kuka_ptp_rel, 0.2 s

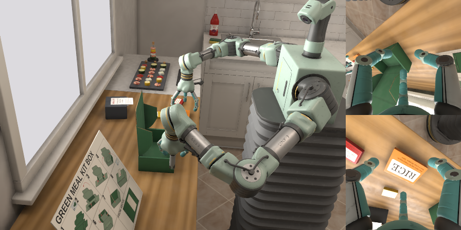R joints 74 59 -86 99 109 -97 -19, 480 -357 951, 1 0 -100, 0 100 0, 111, tips 0 -64 147, 55 32 147, -55 32 147. L joints 54 45 -42 99 126 -119 -6, 497 225 1031, 0 -40 -91, 1 91 -40, 54, tips 0 35 147, 30 -18 147, -30 -17 146. Torso joints 467. Base. Camera 456 1244 1765, 4 -88 -48, -100 -8 5

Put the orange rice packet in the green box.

R: PTP_REL {A1 -3.70, A2 -2.04, A3 0.20, A4 -4.16, A5 -3.10, A6 3.47, A7 -2.72}
R: GRIP(89.6)
R: SET_thumb({thumb_x 0.0, thumb_y 11.1, thumb_z 0.0})
R: SET_index({index_x -8.6, index_y -5.1, index_z 0.0})
R: SET_middle({middle_x 8.7, middle_y -5.2, middle_z 0.0})
L: PTP_REL {A1 -0.03, A2 0.08, A3 0.03, A4 0.11, A5 0.02, A6 0.03, A7 0.01}
L: GRIP(54.1)
